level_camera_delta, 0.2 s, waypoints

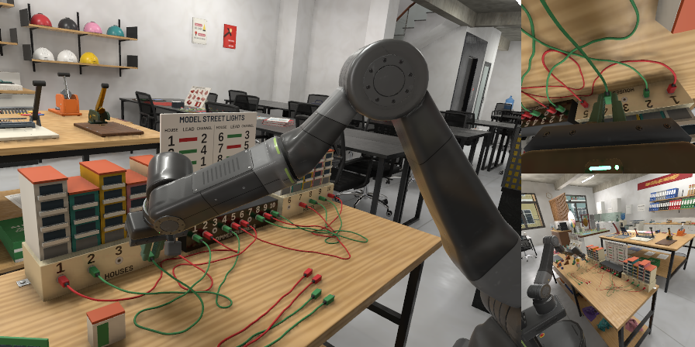R -202 373 680, -28 86 42, -83 1 -56, 12. Base. Camera 466, 2 26 97, 100 -8 0

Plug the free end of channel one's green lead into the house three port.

R457528511500479501488 B500500500
